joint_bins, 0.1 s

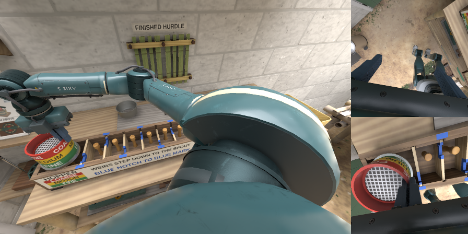R joints 84 22 -78 73 -99 98 92, 552 -113 189, 1 -1 -100, -68 -73 0, 3. L joints 154 59 -115 100 -53 114 -138, 347 316 466, 0 0 -100, 0 -100 0, 110. Torso joints 452. Base. Head -59 42. Camera 72 -72 546, 38 -64 -67, -86 -51 0

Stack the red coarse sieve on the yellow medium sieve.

128 127 128 126 129 129 127 46 128 128 128 128 128 128 128 255 128 128 128 128 128 128
